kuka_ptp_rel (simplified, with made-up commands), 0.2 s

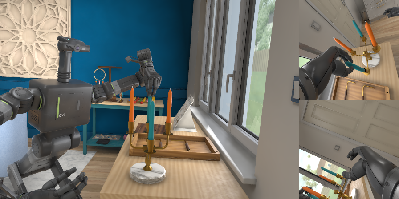R joints 64 59 -86 75 -129 -56 -51, 583 -279 168, 11 90 42, 99 -15 5, 50, tips 15 14 125, 24 79 125, 6 79 125, -10 40 66, -21 39 59. L joints 137 61 -91 109 102 -80 28, 457 229 373, 2 -1 -100, -91 41 -2, 10, tips 14 -35 124, 24 -59 125, 6 -60 125, -10 -43 56, -22 -41 51. Torso joints 194. Base. Camera 1130 -647 499, -60 79 -14, 79 61 5

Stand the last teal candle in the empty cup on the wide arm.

R: PTP_REL {A1 -0.05, A2 -0.08, A3 -0.03, A4 -0.12, A5 -0.01, A6 -0.06, A7 0.01}
R: GRIP(50.0)
L: PTP_REL {A1 -0.78, A2 0.57, A3 0.16, A4 0.79, A5 -0.54, A6 0.38, A7 0.16}
L: GRIP(0.0)
